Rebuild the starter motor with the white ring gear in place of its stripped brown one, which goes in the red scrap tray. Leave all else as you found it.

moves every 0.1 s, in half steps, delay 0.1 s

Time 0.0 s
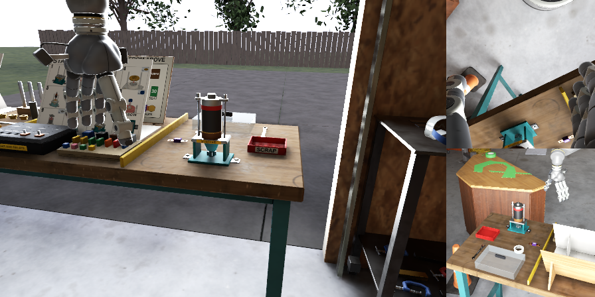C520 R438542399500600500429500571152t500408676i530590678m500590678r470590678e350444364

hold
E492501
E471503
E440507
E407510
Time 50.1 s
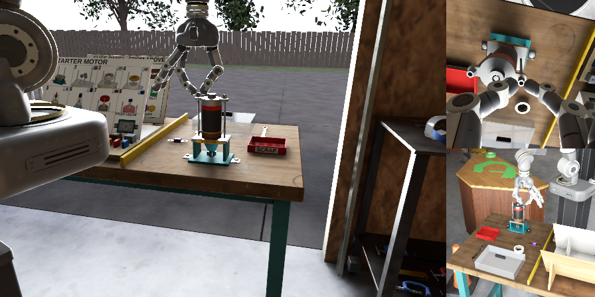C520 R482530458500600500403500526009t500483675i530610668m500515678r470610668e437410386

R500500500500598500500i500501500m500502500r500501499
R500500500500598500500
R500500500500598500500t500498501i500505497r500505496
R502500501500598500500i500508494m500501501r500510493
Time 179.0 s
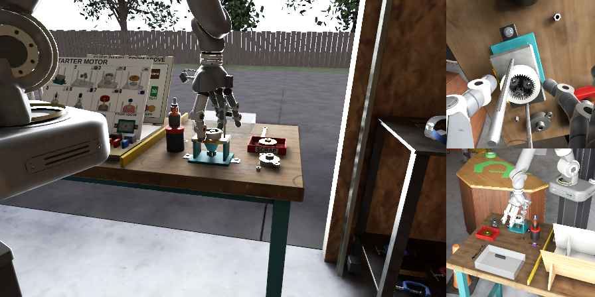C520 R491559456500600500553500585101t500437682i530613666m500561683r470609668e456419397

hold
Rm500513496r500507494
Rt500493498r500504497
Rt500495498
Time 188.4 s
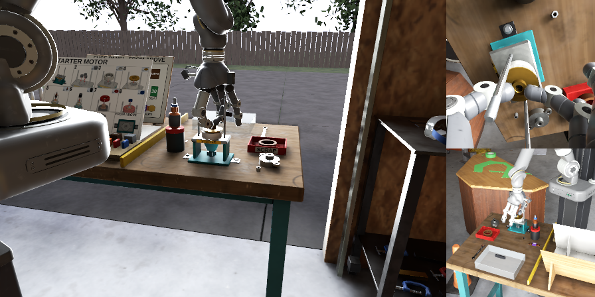C520 R492556456500600500553500585012t500479659i530595676m500515661r470595676e455418396

R500500500
hold
R498504499
R498510499
R500512500
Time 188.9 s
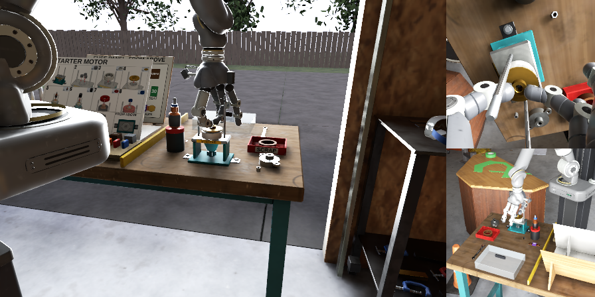C520 R492557456500600500553500585012t500479659i530595676m500515661r470595676e456419396

R500508500
R500508500
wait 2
R500500500
R500492500
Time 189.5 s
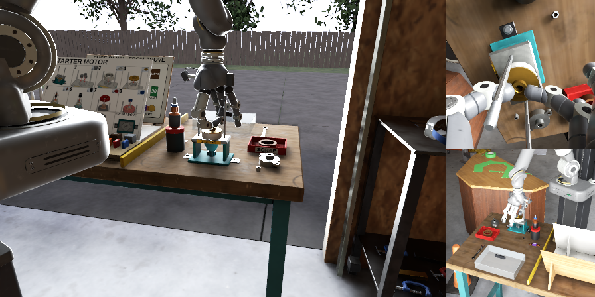C520 R492557456500600499553501585012t500479659i530595676m500515661r470595676e456419396

R500490500
hold
hold
hold
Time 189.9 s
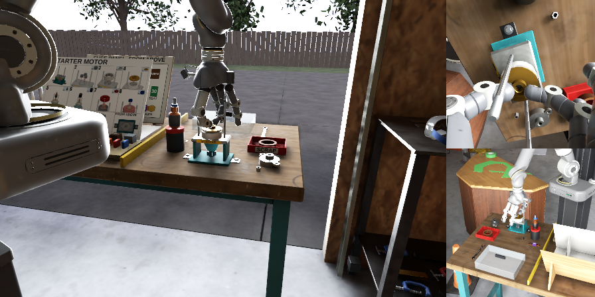C520 R492556456500600500553500585012t500479659i530595676m500515661r470595676e455418396

R501504498
R501508498
R503512500
R501510498
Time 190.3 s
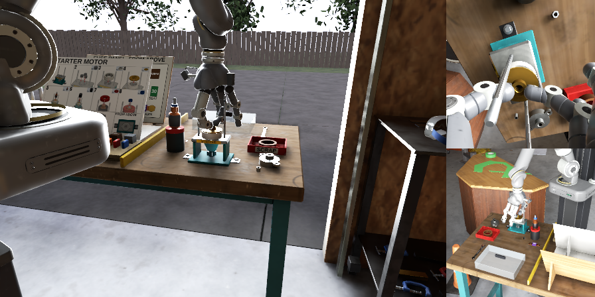C520 R492558456500600499553500585012t500479658i530595676m500515660r470595676e456419396

R501510498
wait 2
R501500498
R501492498
R501490498
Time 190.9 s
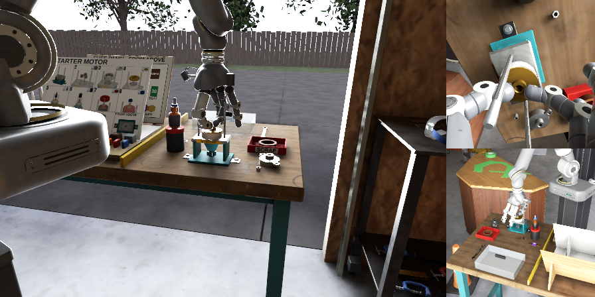C520 R492557456500600499553501585012t500479658i530595676m500515660r470595676e456419396

hold
hold
hold
hold
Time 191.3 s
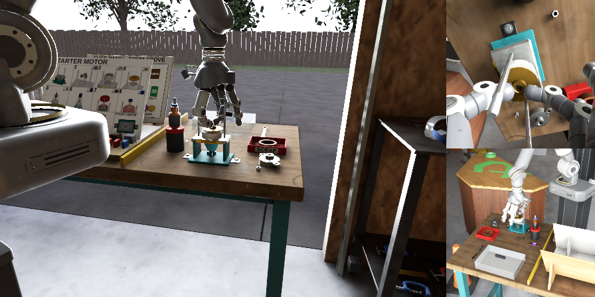C520 R493556456500600500553500585012t500479659i530595676m500515660r470595676e455418396

R500504500
R500510503
R500512503
R500512500
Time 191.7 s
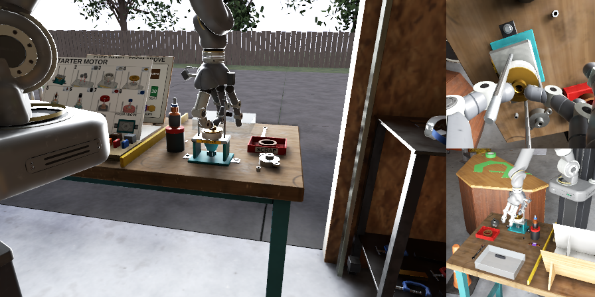C520 R492557456500600500553500585012t500479658i530595676m500515660r470595676e456419396

hold
R500512500
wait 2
R500506500
R500500500
R500496500
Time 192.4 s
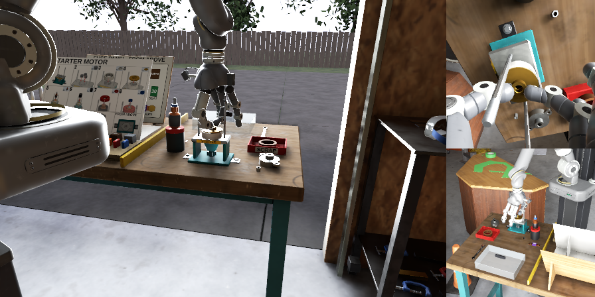C520 R493557456500600499553500585012t500479658i530595676m500515660r470595676e456419396

R500492500
R500492500
hold
hold
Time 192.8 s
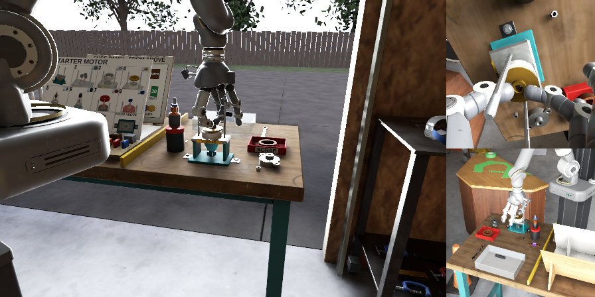C520 R493556456500600500553500585012t500479658i530595676m500514660r470595676e455418396

R497502500
R494506501
R494510501
R499510502
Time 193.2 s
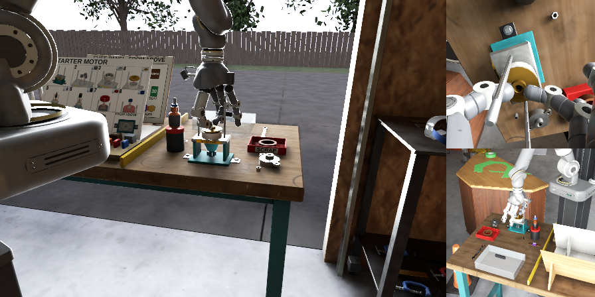C520 R492557456500600500553500585012t500479658i530595676m500515660r470595676e456419396

R500506500
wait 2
Rt500508496m500488494
Rt500501500m500499500
Rt500498500m500501500
Rt500497500m500503500
Rt500495500m500504500
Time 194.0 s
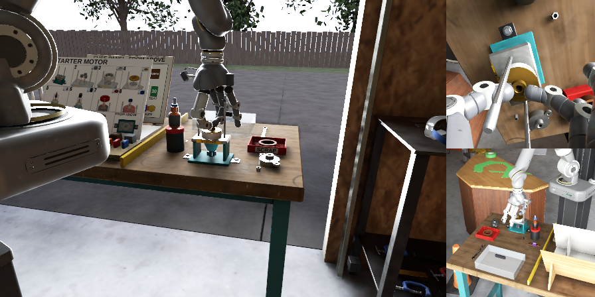C520 R492558456500600500553500585014t500478658i530595676m500516660r470595676e456419397

Rt500492501i500509496m500510500r500509496
Rt500495500i500516491r500516492
Rt500498499i500517490m500506500r500517491
Rt500501499i500516490m500502500r500516489
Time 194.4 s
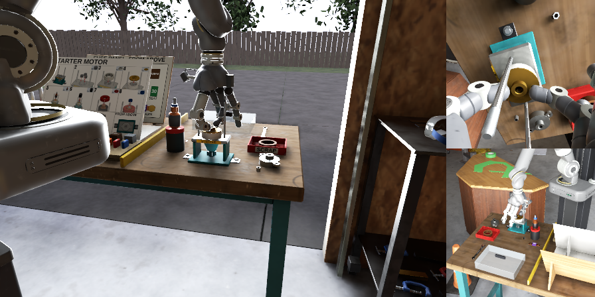C520 R492558456500600499553500585029t500472658i530606670m500524660r470606671e456419397

Rt500501500i500512492r500514489
R500492500i500510493r500511491
R500480500i500507494
R500466500
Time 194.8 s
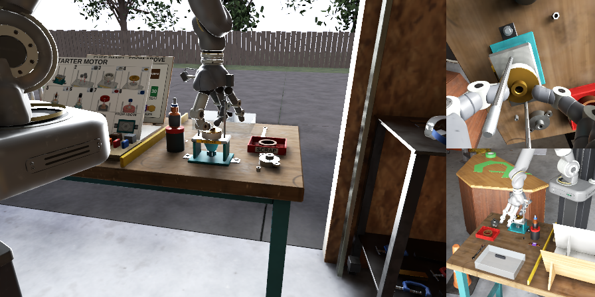C520 R492556456500600500553500585029t500473658i530622659m500525660r470623658e455418396

R500458500r500502499e484486478
R501464498
hold
hold
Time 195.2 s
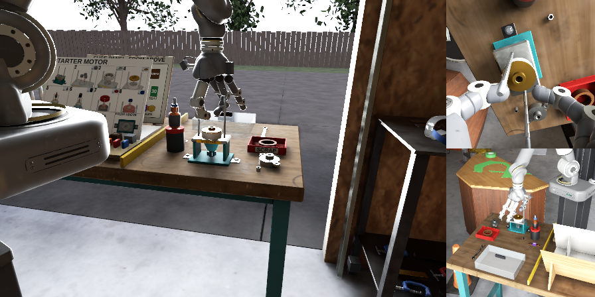C520 R492549456500600500553500585029t500473658i530624657m500525660r470625657e452416393

hold
hold
Rt500498503m500502503
Rt500484514m500516513
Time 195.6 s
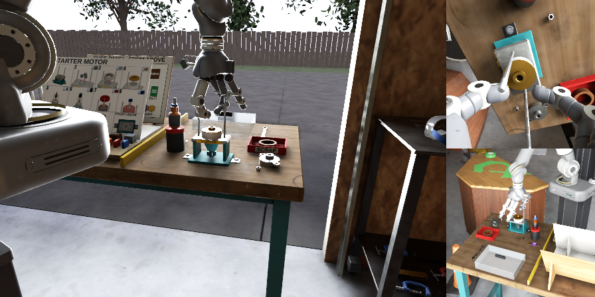C520 R492550456500600500553500585032t500472660i530624657m500527662r470625657e452416393

Rt500464520m500540520
Rt500445515m500550515
Rt500453506m500543505
Rt500469499
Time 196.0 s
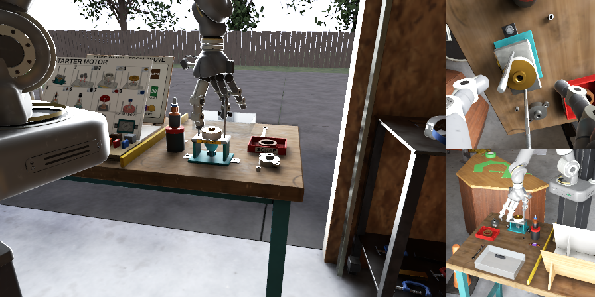C520 R492550456500600500553500585139t500418679i530624657m500580680r470625657e452416393

Rt500484496m500514497
hold
Rm500505499
R500496500t500507500m500492500
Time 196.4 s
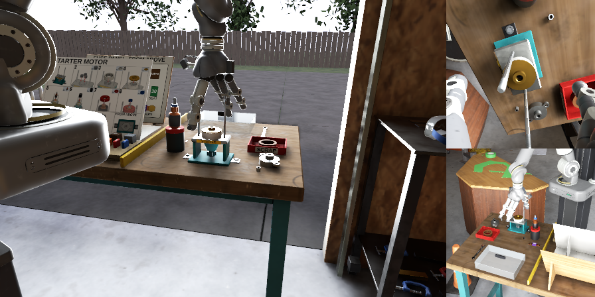C520 R492550456500600499553500585152t500409676i530624657m500590678r470625657e452416393

R500490500t500511500m500488500
R500486500t500512500m500489500
R500484500t500509499m500490499
R500480500t500507500m500489500
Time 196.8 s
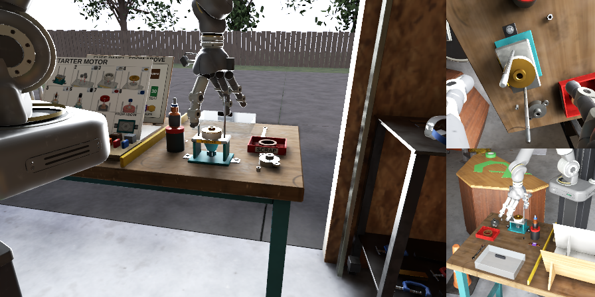C520 R492547456500600500553500585131t500421676i530624657m500576678r470625657e451415392

R500476500t500506500m500489500
R500470500t500506500m500488500
R500464500t500507499m500488500
R500456500t500508499m500488500
